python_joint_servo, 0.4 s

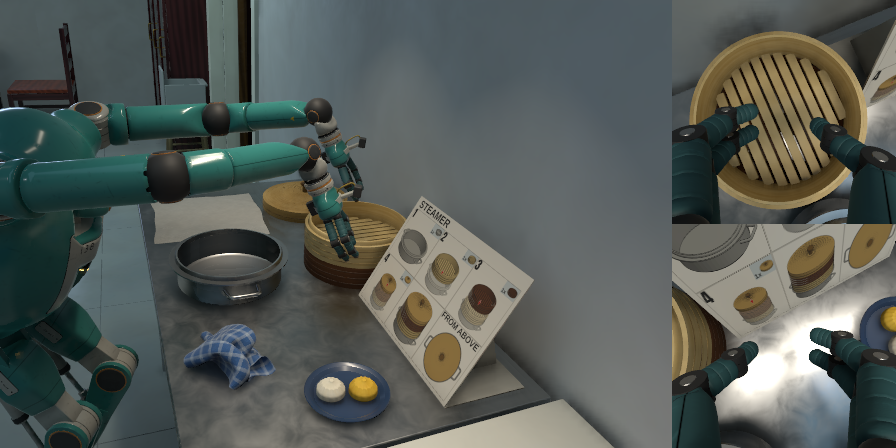R joints 119 32 -86 51 -99 70 -36, 743 -70 199, 47 -5 -88, -11 -99 0, 48, tips 0 -33 145, 12 32 147, -12 32 147. L joints 105 45 -56 50 -111 77 -69, 768 217 221, 46 -4 -88, -10 -100 -1, 49, tips 0 34 146, 12 -32 147, -12 -32 147. Torso joints 416. Base. Camera 659 -1175 764, 4 91 -42, 100 -2 6
right.servo_j([2.071, 0.562, -1.509, 0.887, -1.722, 1.220, -0.627])
right.gripper.move(0.048)
right.move_thumb(0.000, -0.033, 0.145)
right.move_index(0.012, 0.032, 0.147)
right.move_middle(-0.012, 0.032, 0.147)
left.servo_j([1.829, 0.783, -0.974, 0.871, -1.935, 1.337, -1.202])
left.gripper.move(0.049)
left.move_thumb(0.000, 0.034, 0.146)
left.move_index(0.012, -0.032, 0.147)
left.move_middle(-0.012, -0.032, 0.147)
torso.move(0.416)
base.move(0.000, 0.000, 0.000)

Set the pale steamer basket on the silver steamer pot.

right.servo_j([2.071, 0.567, -1.509, 0.896, -1.723, 1.221, -0.623])
right.gripper.move(0.049)
right.move_thumb(0.000, -0.034, 0.146)
left.servo_j([1.828, 0.786, -0.974, 0.879, -1.935, 1.339, -1.197])
left.move_thumb(0.000, 0.033, 0.146)
base.move(0.005, 0.053, -0.019)
